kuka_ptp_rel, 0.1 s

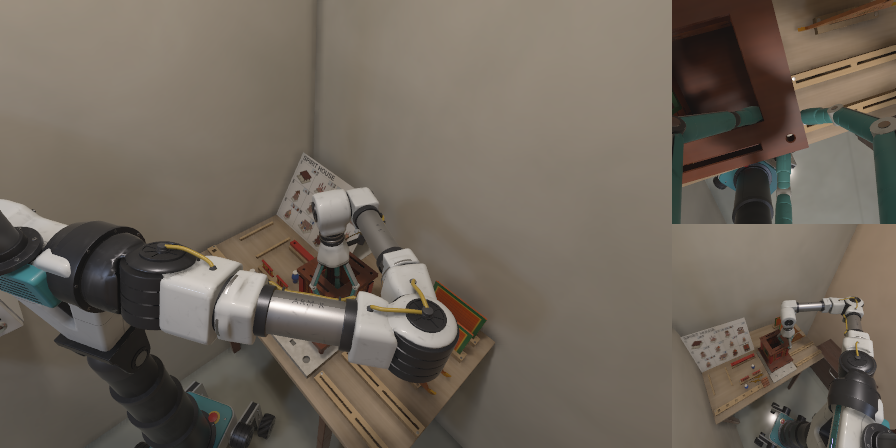R joints 66 87 -74 119 -100 92 19, 324 -420 244, -9 -15 -98, -97 -23 12, 41, tips 0 -29 199, 20 12 199, -25 14 199. Torso joints 508. Base. Camera -206 -522 1037, 70 16 -69, 29 -96 7

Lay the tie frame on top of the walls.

PTP_REL {A1 -0.42, A2 1.02, A3 -0.31, A4 0.36, A5 0.08, A6 -1.95, A7 -0.41}
GRIP(26.2)
